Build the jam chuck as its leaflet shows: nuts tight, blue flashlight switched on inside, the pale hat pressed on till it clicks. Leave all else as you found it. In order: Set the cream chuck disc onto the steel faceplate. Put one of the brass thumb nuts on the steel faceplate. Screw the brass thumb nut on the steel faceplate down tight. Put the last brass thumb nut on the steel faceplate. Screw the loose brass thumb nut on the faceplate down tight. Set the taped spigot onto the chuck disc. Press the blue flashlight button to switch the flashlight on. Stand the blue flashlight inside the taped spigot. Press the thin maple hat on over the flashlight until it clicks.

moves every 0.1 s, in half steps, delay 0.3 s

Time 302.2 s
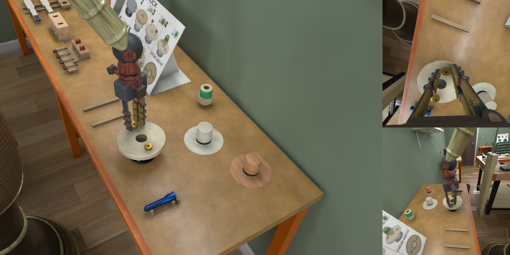C546 R463711462500600500544500590032e400558446

R498498501498384501500
R498496501498384501500
R498496501500384500500
R497496499500384500500
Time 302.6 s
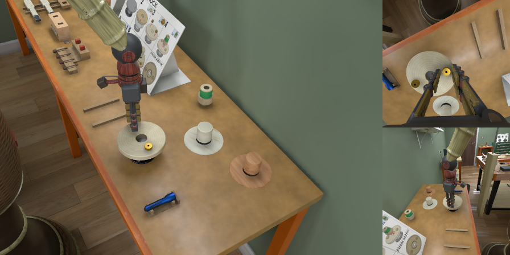C546 R463711461501600500463500593032e400558446

R497496499500384500500
R497496499499384498500
R497498499499384498500
R497498499498384501500
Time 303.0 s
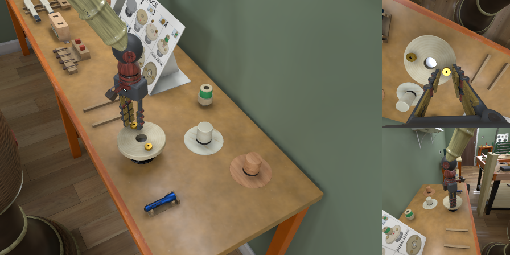C546 R463711462500600500407500537032e401558446

R498496501498384501500
R498496501500384500500
R498496501500384500500
R497498499500384500500
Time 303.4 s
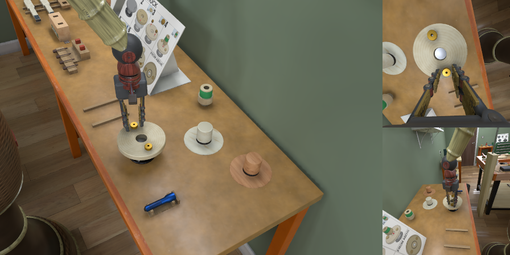C546 R463711461499600500410499457032e401558446

R498496501500390500480
R496496500500420500500
R497496499500454500500
R497498499500480500500
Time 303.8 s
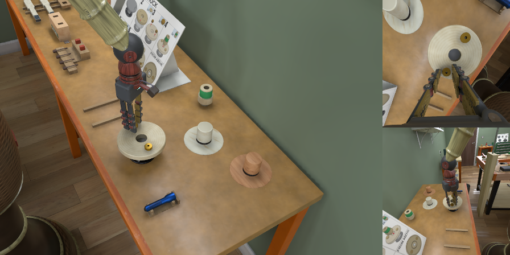C546 R463711462499600500470500405032e401558446

hold
hold
hold
hold
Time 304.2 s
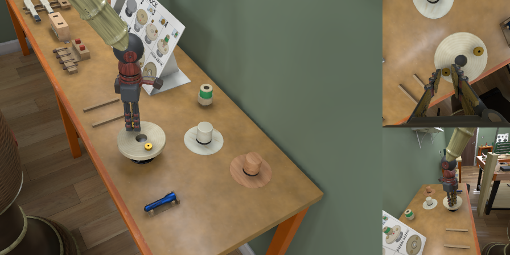C546 R463711462499600500500500400023e401558446

hold
R497496499500546500500
R497496499500592500500
R497496499499614498500
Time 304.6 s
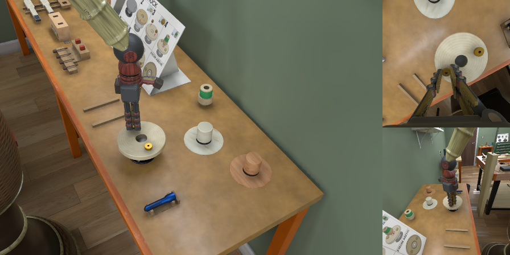C546 R463711462499600500500500400022e401558446

R498496501499616498500
R498496501502616499500
R498496501502616499500
R498496501502616499500
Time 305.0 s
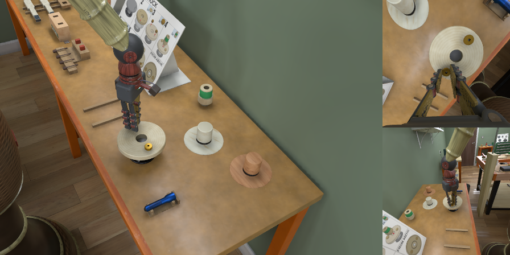C546 R463711461500600500443499418022e401558446

R498496501500616500500
R499496503500618500500
R499496503502618499500
R501496502501616497500
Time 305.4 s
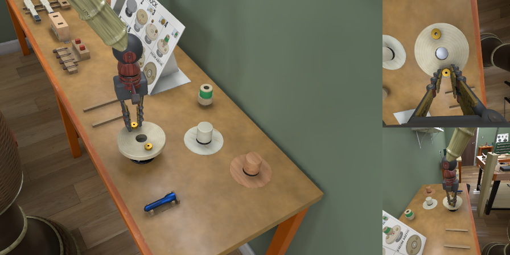C546 R462711461500600500400500496022e401558446

R501496502501616497500
R501496502502616499500
R501496502502616499500
R501496502501616497500
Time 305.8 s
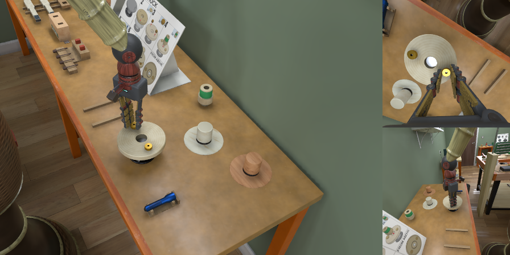C546 R462711461500600500422500563022e401558446

R502496499501616497500
R502496499501616497500
R502496499502618499500
R502496499501618497500
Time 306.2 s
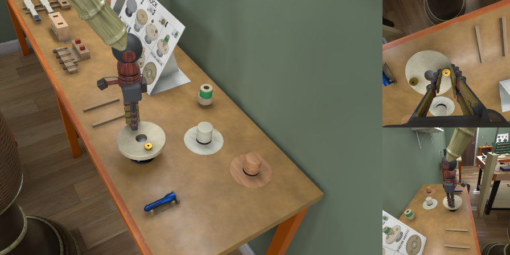C546 R462711462500600499493501600022e400558447

R502494499501616497500
R502494499499616498500
R501494497501616497500
R501494497501616497500
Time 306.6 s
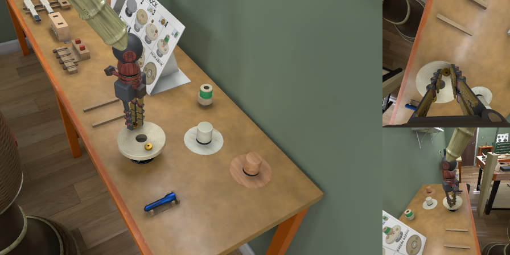C546 R462711462500600499569501573022e401558447

R499494498499616498500
R499494498500616500500
R499494498500616500500
R499494498499616498500
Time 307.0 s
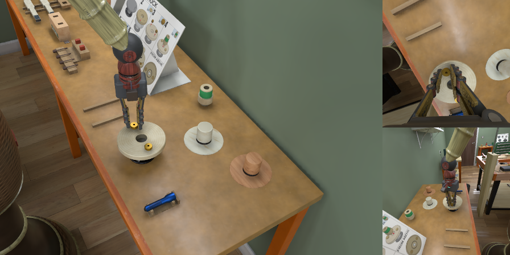C546 R462711462499600499600501499022e401558447

R499494498499612498510
R497494499499582498500
R497494499500546500500
R497494499500518500500
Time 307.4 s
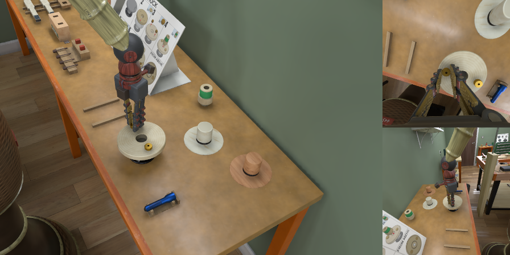C546 R463711462499600499568500427022e401558446

hold
hold
hold
hold
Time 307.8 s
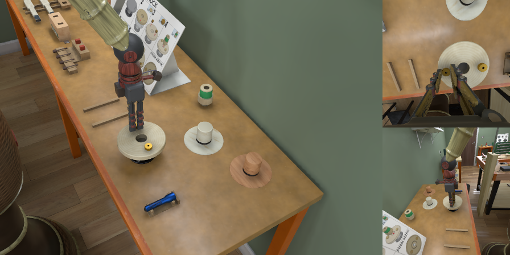C546 R463711462499600500543500410031e400558446

hold
R497498499500458500500
R497496499500414500500
R497496499500390500500
R498496501500390500500
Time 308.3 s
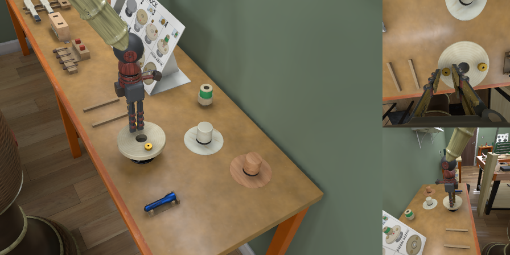C546 R463711462499600500545500410032e401558446

R498498501500390500500
R497498499500390500500
R497496499500390500500
R497496499500390500500
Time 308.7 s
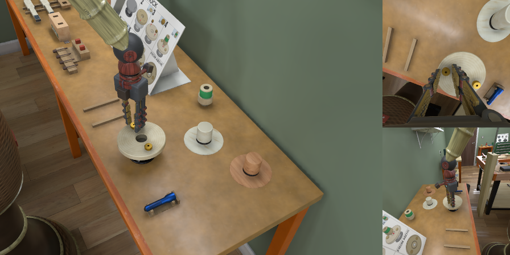C546 R463711462499600499594500465032e401558447

R498496501500390500500
R497498499500390500500
R497496499500390500500
R497496499500390500500
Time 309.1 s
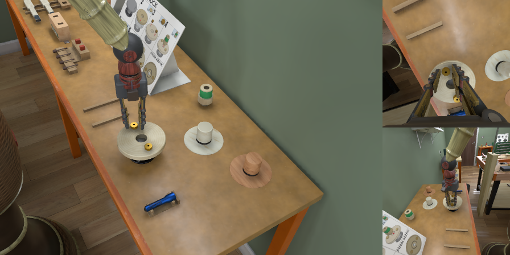C546 R463711462500600499591501541032e400558446

R498496501499390498500
R498498501499388498500
R497498499498388501500
R497496499498390501500
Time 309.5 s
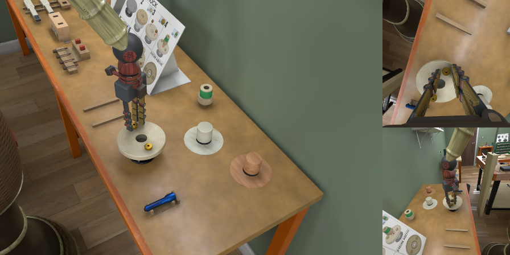C546 R463711462500600500536500593032e400558446

R498496501500390500500
R498496501500396500480
R497498499500424500500
R497498499500456500500
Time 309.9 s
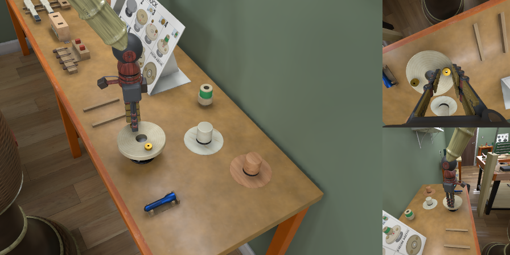C546 R463711462500600499460501592032e400558446

R497496499500482500500
R497496499500494500500
hold
hold
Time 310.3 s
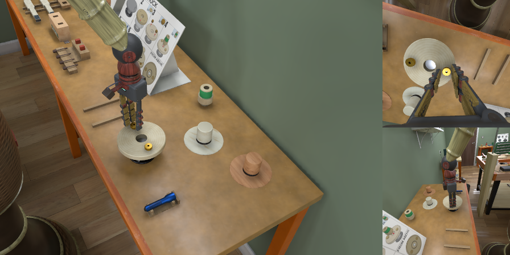C546 R463711462500600500422500563024e400558446

hold
hold
R498496501500544500500
R498496501500586500500
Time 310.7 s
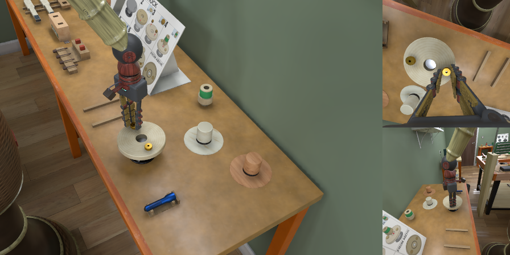C546 R463711462500600500422500562022e400558446

R498496501500608500500
R498496501499610498500
R498496501499610498500
R498496501501610497500
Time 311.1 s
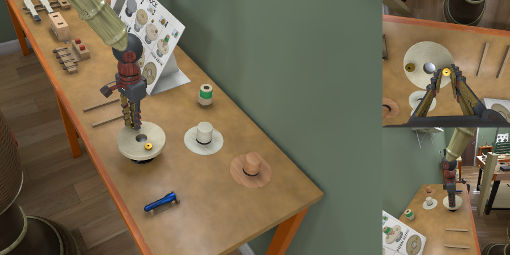C546 R463711461500600500451500587022e401558446

R498496501502610499500
R498496501502610499500
R500496500502612499500
R500496500502612499500
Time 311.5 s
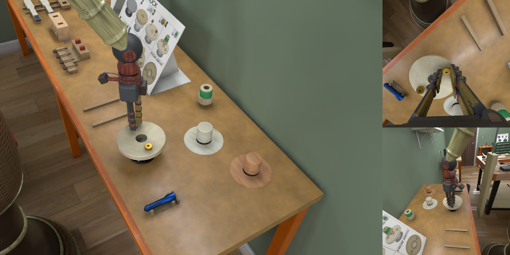C546 R463711461500600499526501597022e400558447

R500496500501610497500
R501496502499610498500
R501496502499610498500
R497496499500496500500
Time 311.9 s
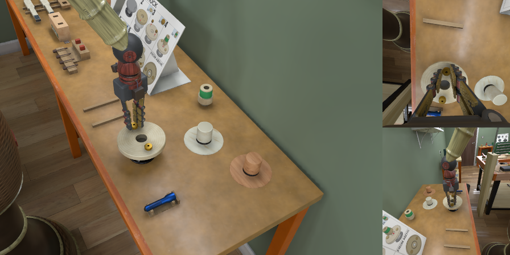C546 R462711461499600499586501550022e401558447

hold
hold
hold
hold
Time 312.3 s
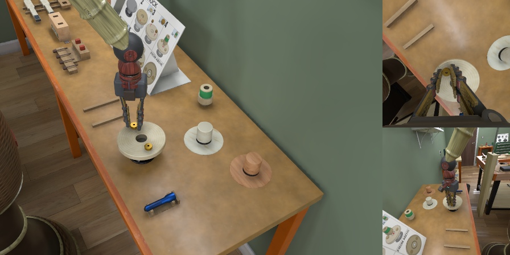C546 R462711462499600499598501520022e401558447

R499498496500530500500
R499498496499562498500
R497498497499580498500
R497498497499582498500
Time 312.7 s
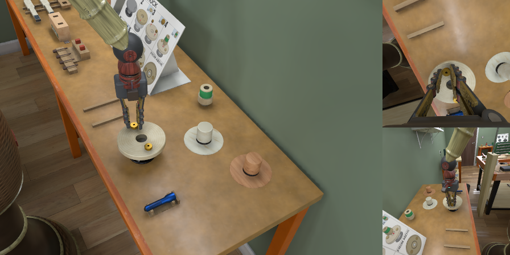C546 R462711462499600499597501524022e401558447

R497498497500584500500
R497496497500582500512
R497498497500564500500
R497496499499540498500
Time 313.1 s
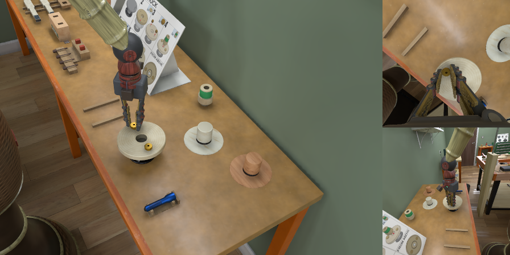C546 R463711462500600499595500470022e400558447

R497496499499518498500
R497496499500506500500
R497498499
hold
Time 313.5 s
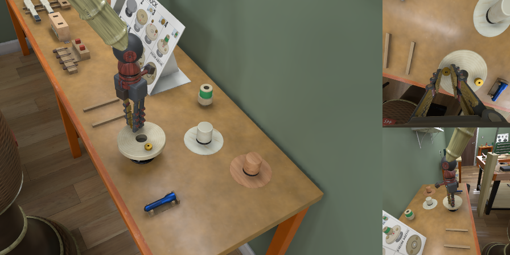C546 R462711461500600499577500436032e400558447

hold
hold
R498478501501498497500
R502460506503494497500
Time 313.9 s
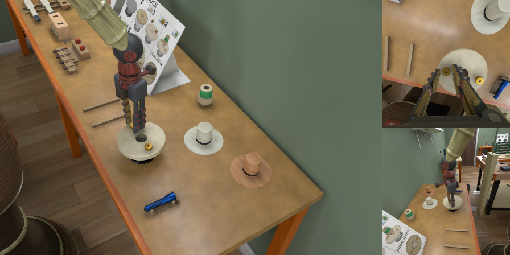C546 R462711461499600499577500436035e400558447

R527450524512484491500
R552456546520474486535
R576472563531472479500
R586488572539476478500
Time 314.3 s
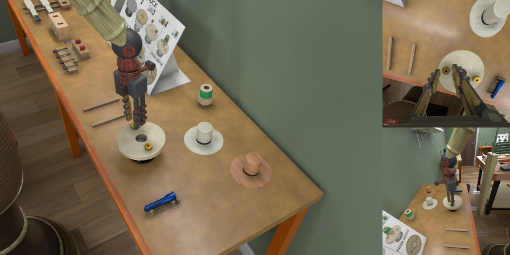C546 R464705463502600502580500440035e397555446

R583500570546482475500
R579502566549490472500
R575504561551500471500
R576504563551506471500
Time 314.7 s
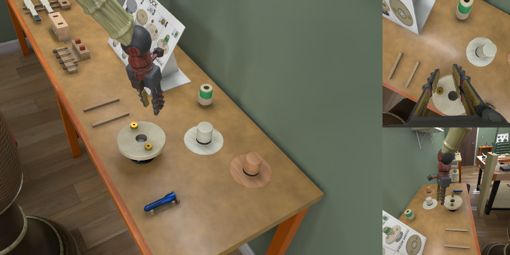C546 R481702477514595528589501454042e401559444

R580508567551512471500
R583512570548516470500
R583516569541516473500
R576518563534514478500
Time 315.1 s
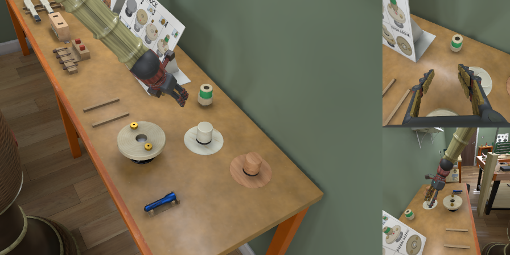C546 R497704491531576557588500452070e405574440

R558512550524512484500
R537508533515508490500
R515498518508504493500
R502498506
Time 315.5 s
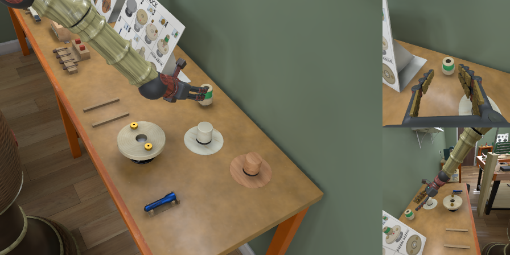C546 R513708503546556569583500444070e409592443

R498496501
hold
hold
hold
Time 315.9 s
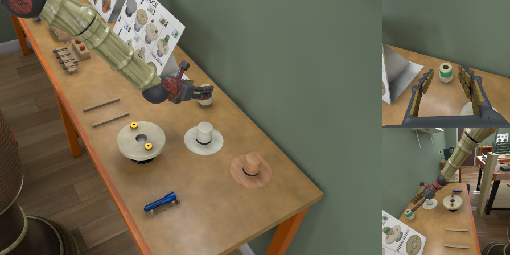C546 R515709505549552570582499443070e410596444

R496496501
hold
R496496501
hold
hold
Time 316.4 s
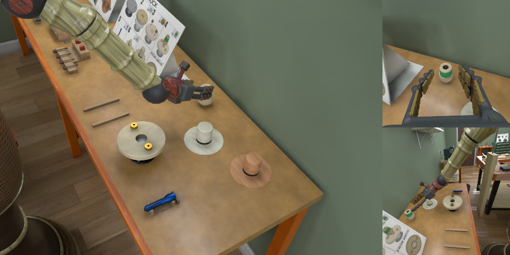C546 R515709505549552570582499443070e410596444

R503510512
R509524522500502500490
R517536532501502502500
R521536537
R520530535
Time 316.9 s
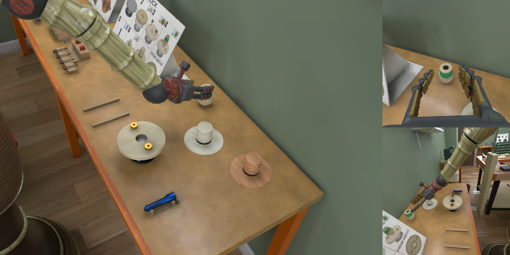C546 R517711507549552570582500443070e411599445

R515522526
R506508515
hold
hold
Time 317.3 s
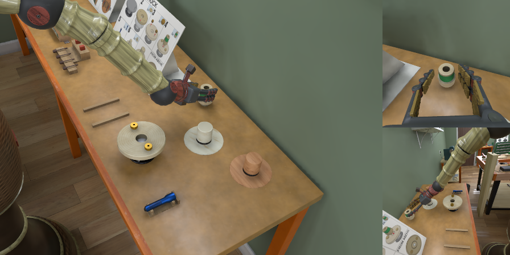C546 R522719515549552570582500442060e415606449

R497494499500500500479
hold
R498498501
hold
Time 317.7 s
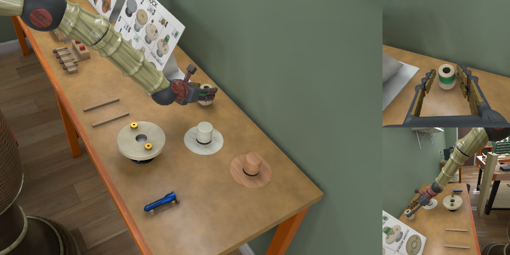C546 R521719515549552570582500442056e415607449

R498498501
hold
hold
R498498501499500498490
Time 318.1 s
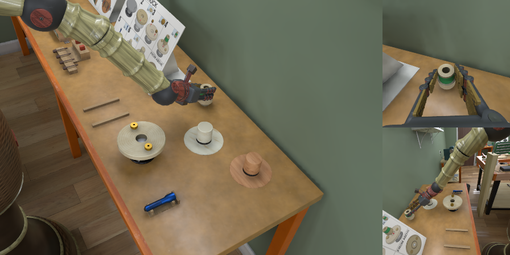C546 R521719515549552570582501442046e416607449

hold
hold
hold
hold
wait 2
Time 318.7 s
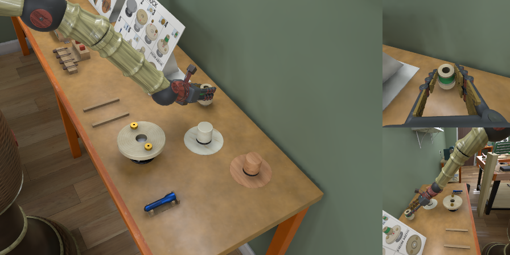C546 R521719515549552570582500442046e416607449

R498478501
R494458496
R478436476502502499500
R455432451500504500500
R439434432500506500500
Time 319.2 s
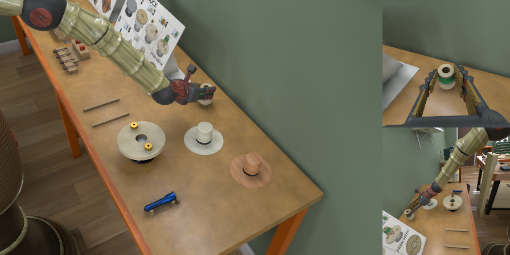C546 R522716515550552570582500442046e415604449

R431442424500506500500
R429454418501506502500
R429458418501506502500
R429460416501506502500
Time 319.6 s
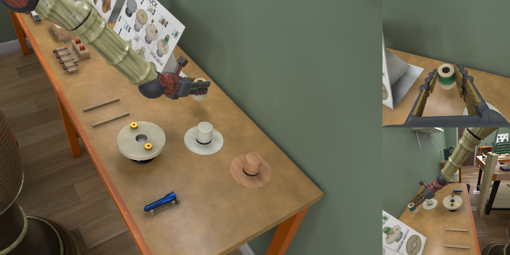C546 R511703502553552567579500439046e404590443

R428464414500508500500
R425466413500510500500
R425468413500510500500
R425470413500510500500e433466466
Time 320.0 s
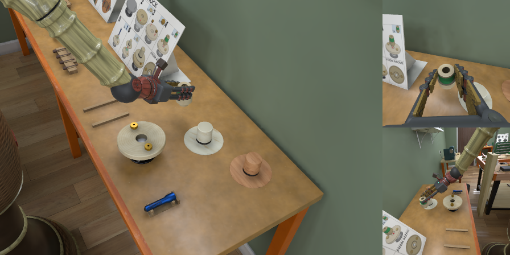C546 R497696485556552565575500434046e392578434

R425474413500510500500e432470469
R424480411501512502500e433474472
R424486411501512502500
R430508420500512500500
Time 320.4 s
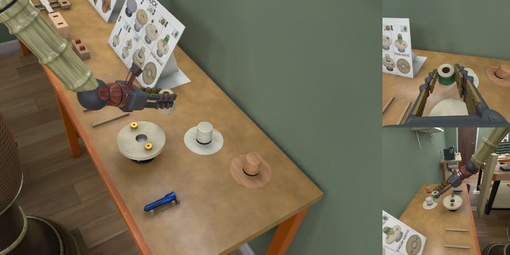C546 R482690467561551560570500429046e377570428

R443524432500512500500
R464536458
R486534482
R497524497
